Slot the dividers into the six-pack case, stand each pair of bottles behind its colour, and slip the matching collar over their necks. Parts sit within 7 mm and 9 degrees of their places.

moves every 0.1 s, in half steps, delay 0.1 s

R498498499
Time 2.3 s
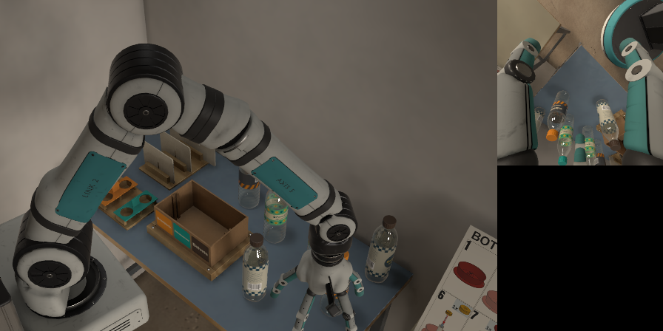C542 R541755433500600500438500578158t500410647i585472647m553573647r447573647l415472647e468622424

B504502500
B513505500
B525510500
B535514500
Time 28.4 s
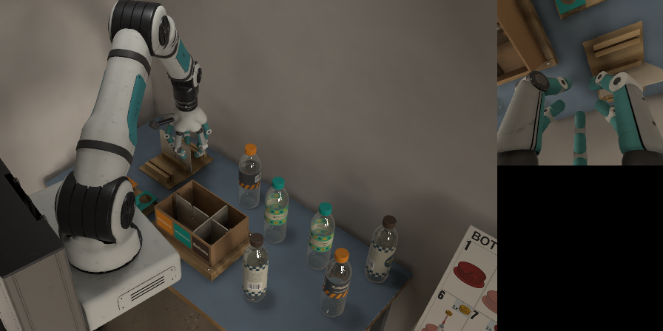C542 R463786590500600500548500588048t500468646i531490647m519526646r481526646l469490646e450653518

R474506554502534500500
R477504549500524500500
R480504538500514500500
R488500519
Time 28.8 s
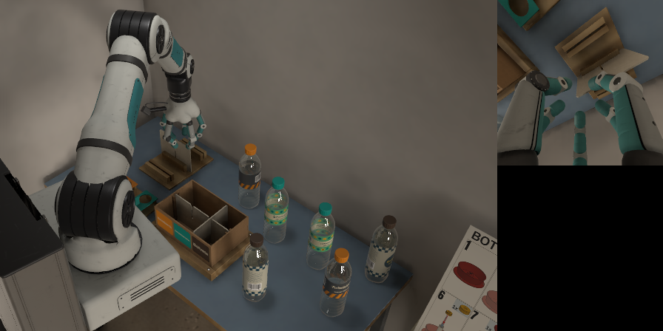C542 R458788601500600499565501576048t500468646i531490647m519526646r481526646l469490646e447661523

hold
R500496498
hold
R500500498t500501500i499500500m499499500r501499500l501500500
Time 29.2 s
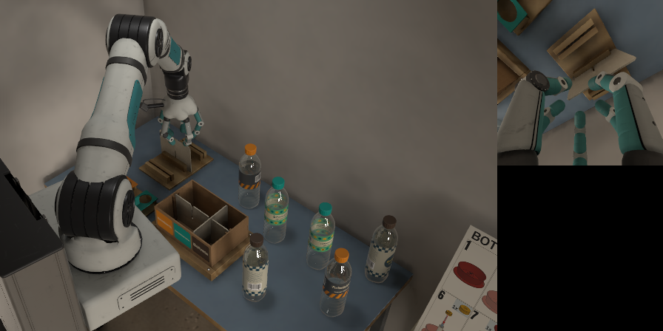C542 R457788603500600500567500575048t500468646i531490647m519526646r481526646l469490646e447662523

R499510496t500505500i495502500m497496500r503496500l504501500
R499520496t500508500i492503500m495493500r505493500l508502500
R501528496t500511500i490503500m494491500r506491500l510503500
R501528496t500511500i489504500m493490500r507491500l511504500
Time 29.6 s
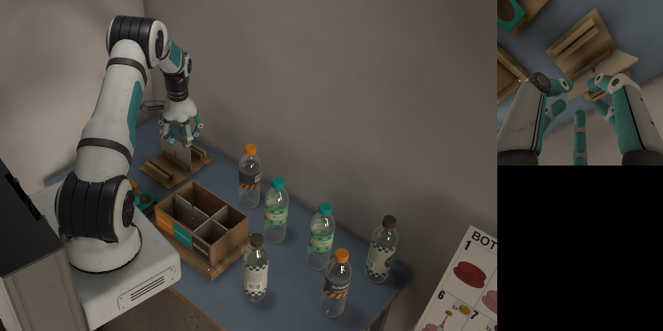C542 R457791603500600500566500575037t500474647i526492647m516522647r484521647l474491647e447664524

R500522498t500511500i488504500m493490500r507490500l511504500
R500516498t500504499i496501499m498497499r502497499l505502499
R500508498t500506497i492502496m495493496r505493496l508502496
Rt500511494i485505491m490487491r510487491l515505491
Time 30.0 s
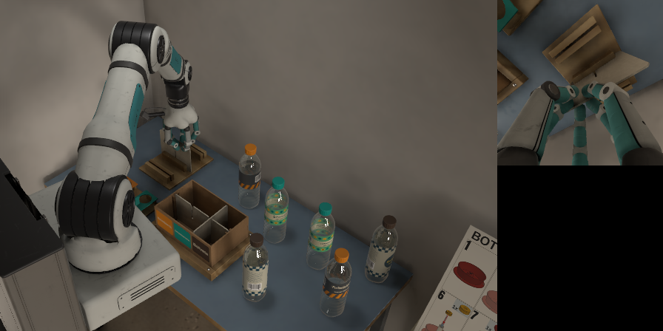C542 R457796603500600500566500575016t500484646i515495646m510513646r490513646l484495646e447667525

Rt500516491i478507486m486481486r514481486l522507486
Rm488483487r512483487
Rt500505497i490504494m494491493r507490493l509504494
Rt500498501i500502500m500499499r500498499l499502500
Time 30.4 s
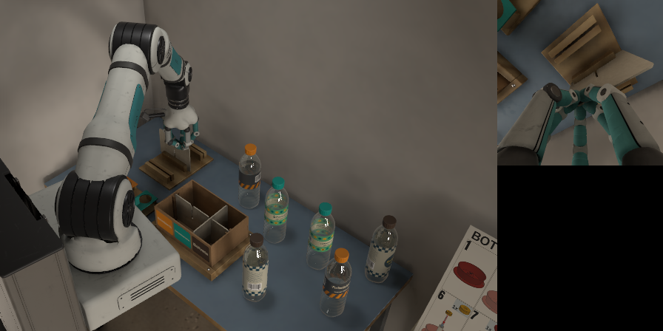C542 R457796603500600500566500575004t500491643i509496643m506509644r494508644l491496643e447667525

Rt500497502i502502501m501500501r499500501l497501502
Rl497502501
Ri501502500
Rm500498499r500498499l499502500
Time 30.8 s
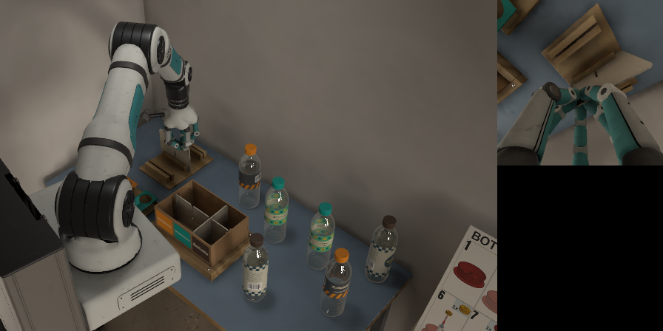C542 R457796603500600500566500575010t500487645i511495645m507511645r493511645l488495645e447667525

hold
Rl500502500
R499492496m499498499r501498499
R499482496
R499464496i499502500l501501500
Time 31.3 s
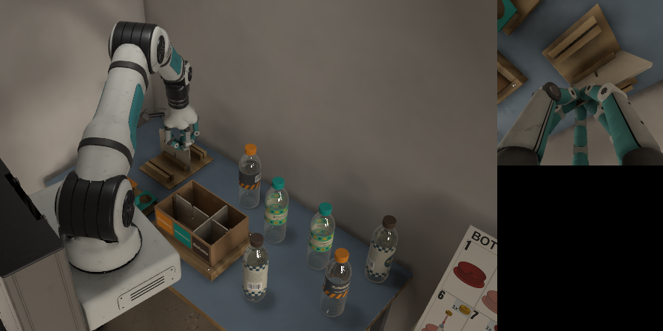C542 R457795602500600500566500575010t500487645i512495645m507511645r493511645l488495645e447666525

R501442496
R504432491500492500500
R505434480500480500500
R509444469500470500500
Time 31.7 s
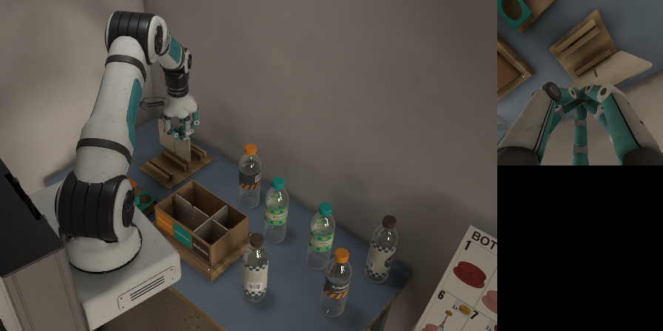C542 R457782601500600500561500579010t500487645i512495645m507511645r493511645l488495645e447657520

R511456462500466500500
R513464460498464500500
R512470458498462500500
R512474456500462500500
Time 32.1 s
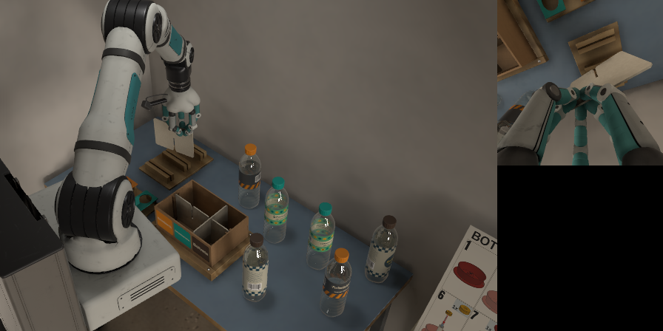C542 R460775593500600500538500593010t500487645i512495645m507511645r493511645l488495645e448647514

R513478452500464500500
R515480451500464500500
R517482451500462500500
R515484451498462500500
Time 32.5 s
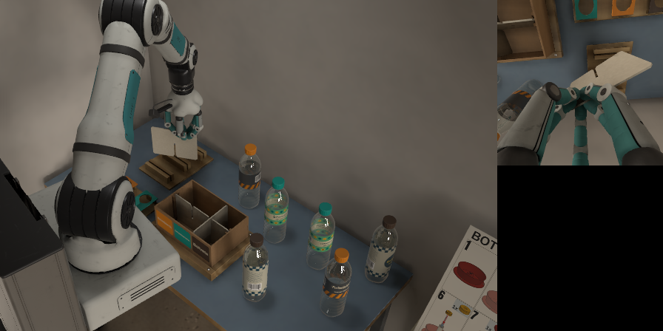C542 R463771583500600500511500599010t500487645i512495645m507511645r493511645l488495645e449639508

R514486449500464500500
R514486449500464500500
R514486449500464498500
R514488449500462498500
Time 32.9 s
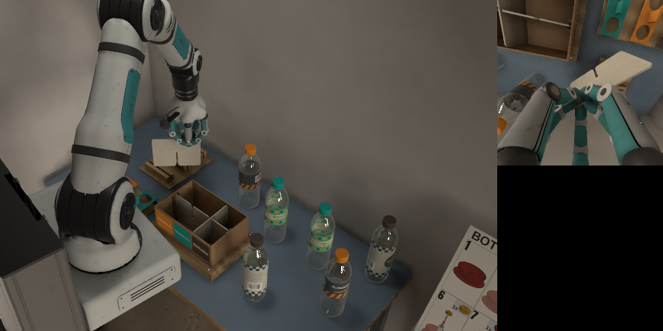C542 R466768573500600501483499599010t500487645i512495645m507511645r493511645l488495645e450633501

R516488449498462500500
R517488451498464500500
R515490451500464500500
R514492449500462500500
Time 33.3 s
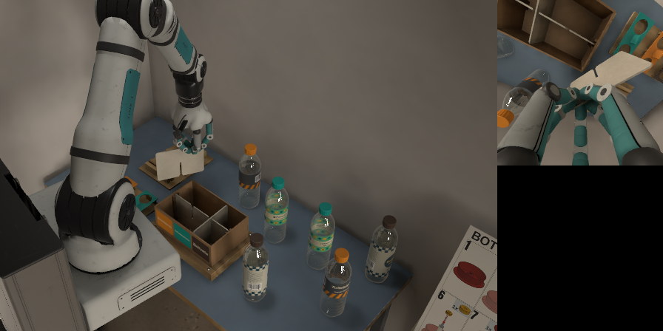C542 R470766562500600500456500590010t500487645i512495645m507511645r493511645l488495645e452628495

R516492449500462500500
R516494447500464500500
R516498447500464498500
R515504451500468498500
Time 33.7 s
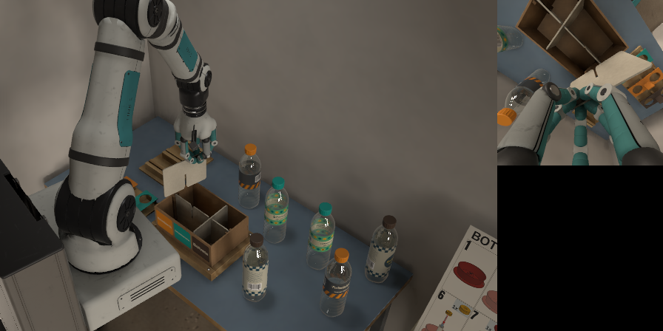C542 R473765552500600500433500574010t500487645i512495645m507511645r493511645l488495645e453624489

R512514458500478500500
R508518471500488500500
R503510485
hold
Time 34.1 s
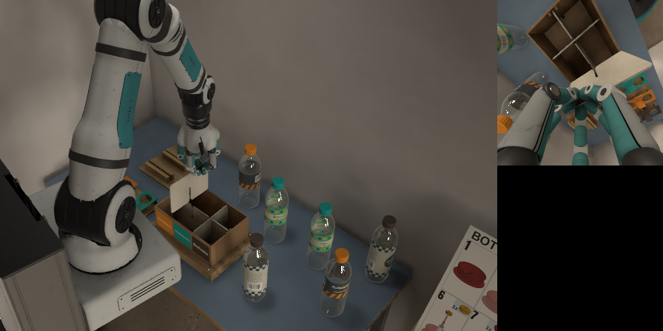C542 R475768546500600500425500567010t500487645i512495645m507511645r493511645l488495645e454624488

hold
hold
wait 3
R502510500500498498500
R504520499500496498500
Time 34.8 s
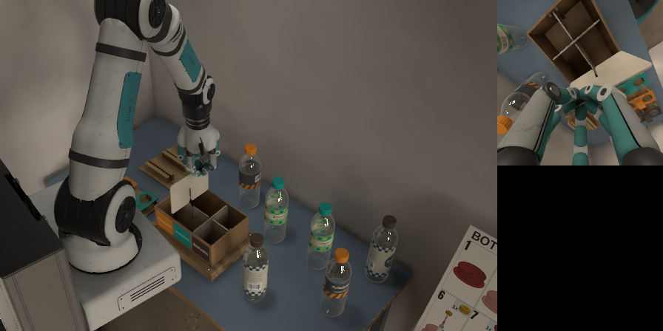C542 R475769546501600500425501566010t500487645i512495645m507511645r493511645l488495645e454624489

R504524499
R501524498
R501528498501500498500
R499534496
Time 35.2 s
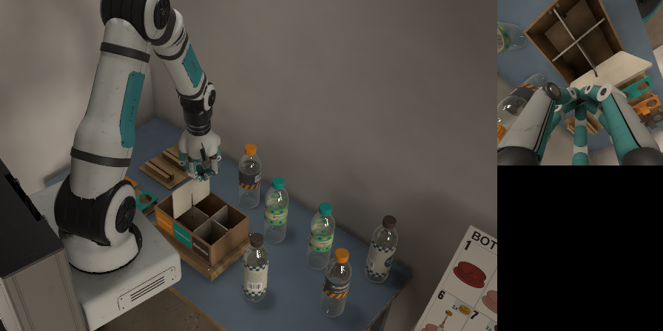C542 R476775546502600500424501565010t500487645i512495645m507511645r493511645l488495645e455627493

R499542496
R499550496
R500554498
R500554498
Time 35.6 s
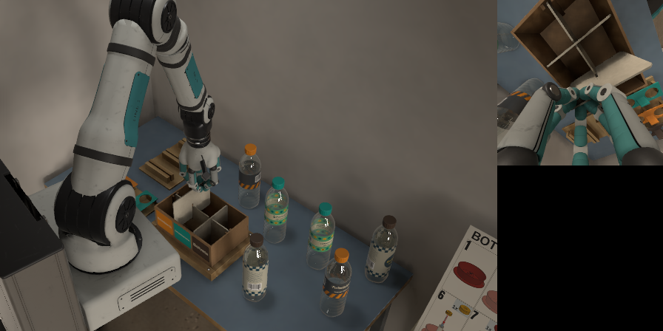C542 R476786546502600500424502565010t500487645i512495645m507511645r493511645l488495645e458634500

R500552498
R499546496
R499534496
R500522498
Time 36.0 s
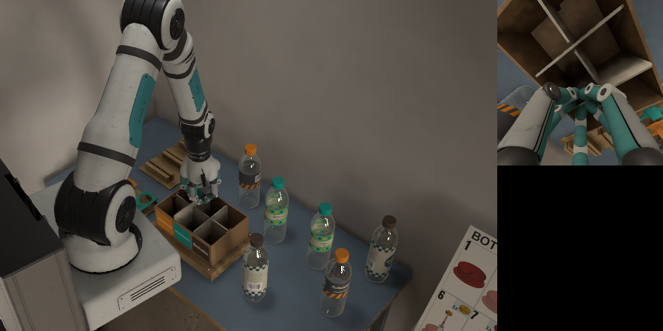C542 R475796546502600500424502565010t500487645i512495645m507511645r493511645l488495645e460640506

hold
hold
R501500496
hold
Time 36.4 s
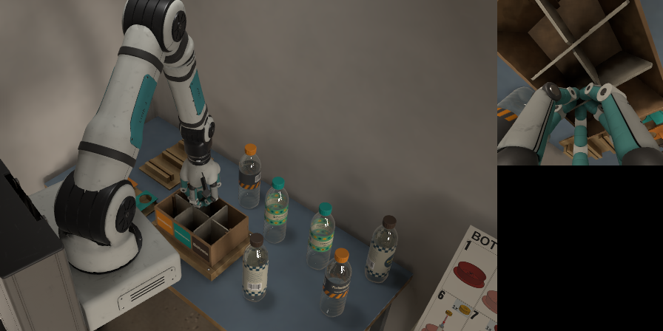C542 R476797546502600500424501565010t500487645i512495645m507511645r493511645l488495645e460641507

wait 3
R500498498t500499500i500501499m500499499r500498499l499501500
R500496498t500496501i504500500m503502500r497502500l496500501
Rt500493501i508499501m505505501r495505501l492499501
R499494496t500493501i508499501m505506501r495506501
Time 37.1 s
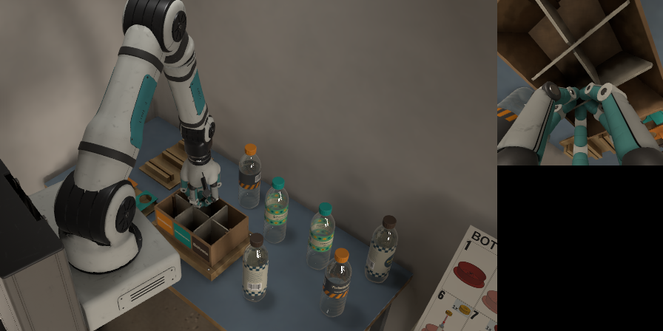C542 R476797546502600500424501565013t500485646i513495645m508512645r492512645l487494645e460641507

R499486496i507499501m504505501r496505501l492499501
R500478498i505499501l493499502
R500474498t500499500i502499501m501501500l497499501
R500478498
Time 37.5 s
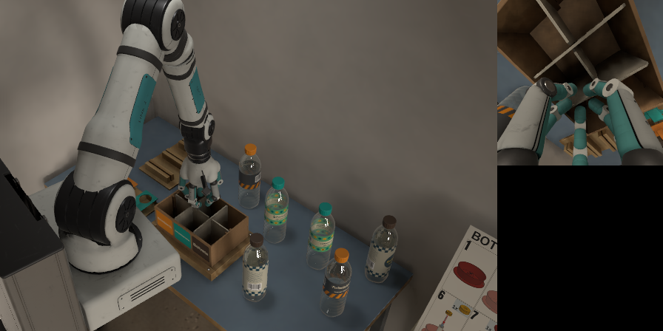C542 R476794546502600500424501565026t500479646i521494646m513518646r488517646l479493646e459639504

R500486498l501500500
hold
hold
hold
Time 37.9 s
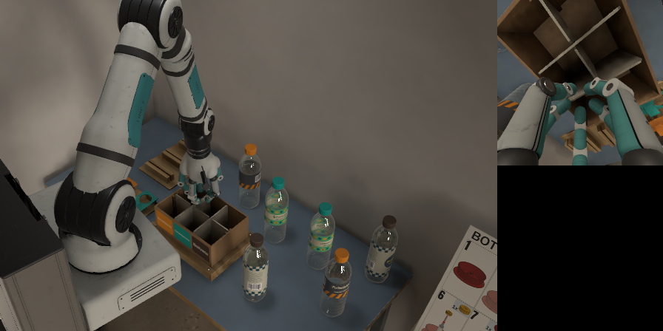C542 R476792546502600500424501565027t500479646i521493647m513518646r487518646l479493647e459638503

hold
R501480498t500498500i502500500m501502500r499501500l498499500
R504460499t500494500i505498500m503504500r497504500l495498500
R509438504500500502500t500491500i508497500m505507500r495507500l492497500
R516424508t500490500i509497500m506508501r494508500l491497500
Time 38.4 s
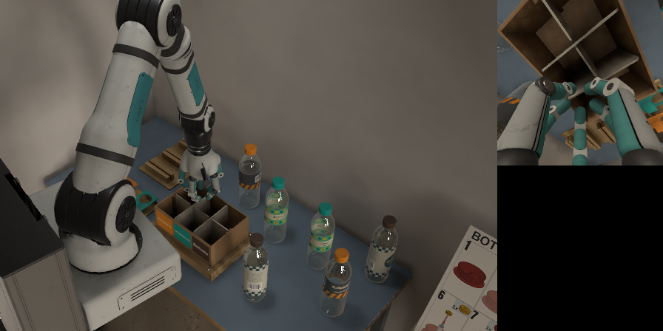C542 R476787546502600500424501565032t500475646i523492647m514520646r486520646l477492646e458633499

R529416520
R542420529
R555432540
R565446546
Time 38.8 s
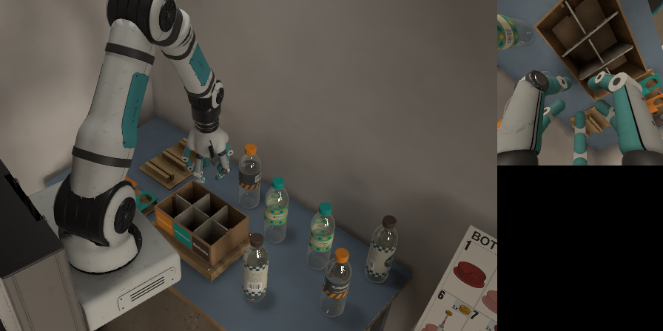C542 R483770552501600500424501565049t500467646i531490647m519526647r481526646l469490646e458628492

R572458551
R574468552500500502500
R572478551
R564488544500500500500
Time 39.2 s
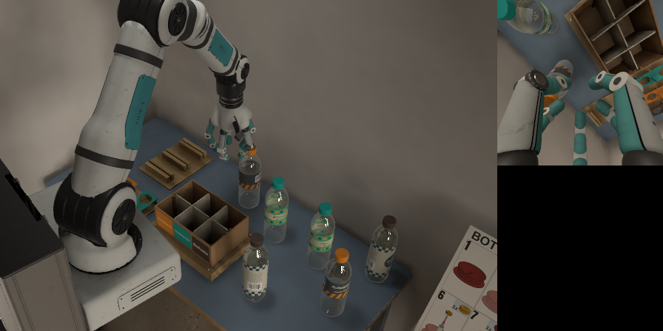C542 R499762563500600500424500565050t500467646i531490647m519527647r481527646l469490647e465632495

R546504530
R527516516
R512512505
hold
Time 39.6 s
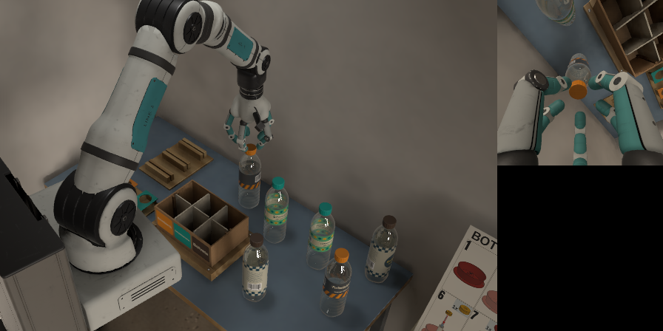C542 R508763569500600500424500565050t500467646i531490647m519527647r481527646l469490647e469637499

hold
hold
R497514497t500501500i498501500m499498500r501499500l501501500
R497528497t500505500i495502500m497495500r503496500l505502500
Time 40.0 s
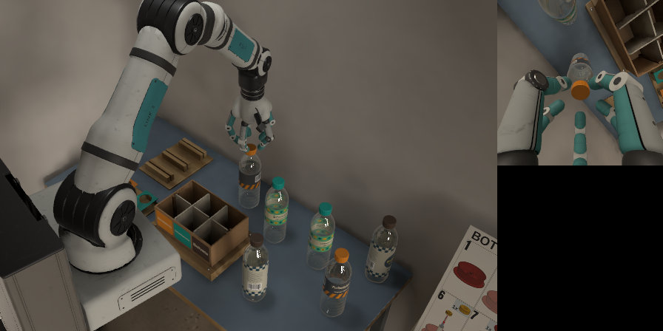C542 R508763569500600500424500565050t500467646i531490647m519527647r481527646l469490647e469638499

R497530497t500508500i491503500m495492500r505493500l508503500
R500522498t500510500i489503500m493491500r506491500l510503500
Rt500511500i492502499m496495499r506491500l511503500
R500502498t500504500i494502499m496495499r503496500l505502500
